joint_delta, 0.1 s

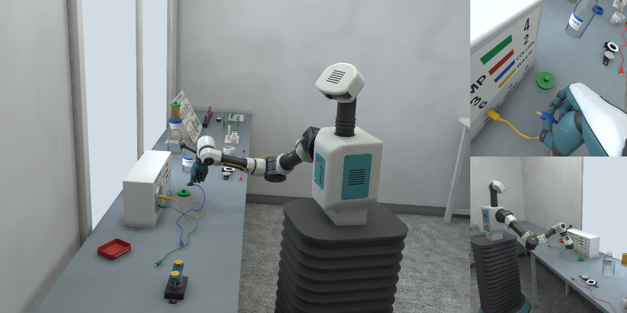R joints 15 50 97 27 -99 107, 450 -548 88, 30 23 -93, -15 -95 -29, 0, tips 18 36 106, 19 56 108, 6 46 62, -10 43 55, -22 42 50. Torso joints 318. Base. Camera 687 1400 896, -21 -93 -32, -98 20 5

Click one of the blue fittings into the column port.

R512448440381499497499t502521486i505478483m500499501r500500499l500500501 B500500500
